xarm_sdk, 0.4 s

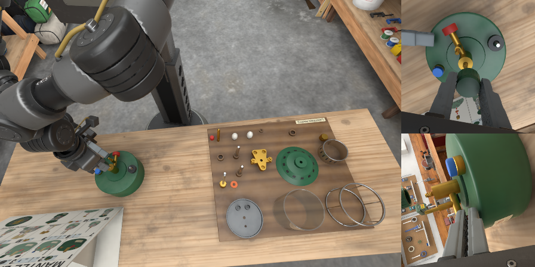R 474 -20 85, 35 89 -30, -11 -28 -95, 3. L 531 40 176, -1 1 -100, 44 90 0, 29. Base. Camera 651 413 735, -43 -13 -89, -17 98 -6
right.set_servo_cartesian([473.7, -19.8, 84.9, -107.3, 0.2, -21.6])
right.set_gripper_position(25)
left.set_servo_cartesian([531.0, 40.3, 176.2, 179.9, -0.7, 153.7])
left.set_gripper_position(224)
base.move(0.0, 0.0, 0.0)

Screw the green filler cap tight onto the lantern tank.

right.set_servo_cartesian([474.0, -19.8, 82.0, -107.8, 0.3, -21.6])
right.set_gripper_position(54)
left.set_servo_cartesian([538.7, -19.7, 133.4, 179.8, -0.3, 153.3])
left.set_gripper_position(2)
